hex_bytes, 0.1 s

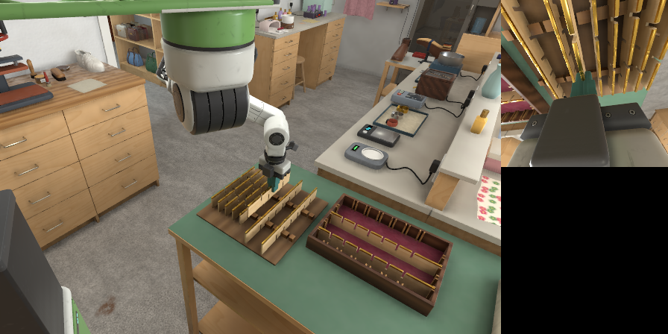R 108 690 838, 5 100 6, -79 0 61, 4. Base. Camera 1616, 3 59 81, 100 -4 0

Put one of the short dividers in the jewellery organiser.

7EA7B77937F47FD771FFF800800800
